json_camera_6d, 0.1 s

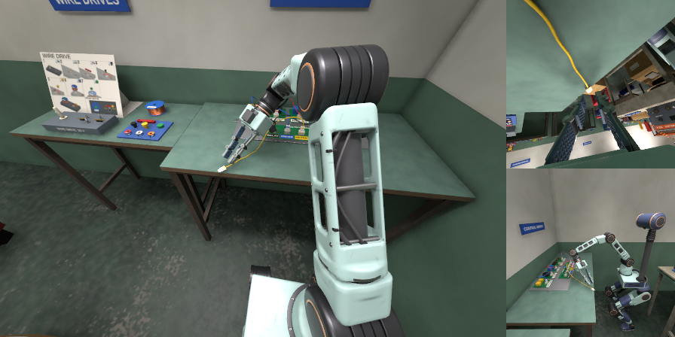R -81 -46 607, -60 78 19, 61 59 -53, 25. Base. Camera 1287, 0 -69 -73
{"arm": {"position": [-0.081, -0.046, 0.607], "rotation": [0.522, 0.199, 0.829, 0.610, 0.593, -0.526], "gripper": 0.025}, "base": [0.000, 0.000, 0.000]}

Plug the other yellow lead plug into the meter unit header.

{"arm": {"position": [-0.090, -0.032, 0.601], "rotation": [0.497, 0.172, 0.851, 0.607, 0.632, -0.482], "gripper": 0.023}, "base": [0.000, 0.000, 0.000]}
